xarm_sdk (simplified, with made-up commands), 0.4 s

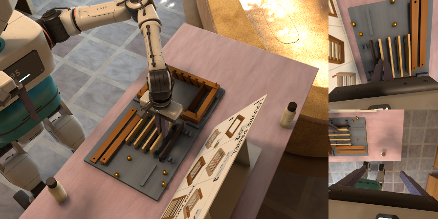R 349 -130 332, 0 0 -100, 0 -100 0, 128. L 519 246 59, 1 0 -100, -99 -16 -1, 6. Base. Camera 957 -227 1023, -41 45 -79, 77 64 -3
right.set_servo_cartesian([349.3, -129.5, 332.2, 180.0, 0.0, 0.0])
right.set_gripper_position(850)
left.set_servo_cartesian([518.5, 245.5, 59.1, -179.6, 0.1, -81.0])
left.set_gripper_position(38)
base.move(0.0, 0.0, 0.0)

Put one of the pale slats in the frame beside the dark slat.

right.set_servo_cartesian([349.2, -129.7, 332.0, 180.0, 0.0, 0.0])
left.set_servo_cartesian([497.0, 294.7, 114.6, -171.1, -0.8, -81.0])
left.set_gripper_position(0)
base.move(-0.1, 0.0, 0.0)
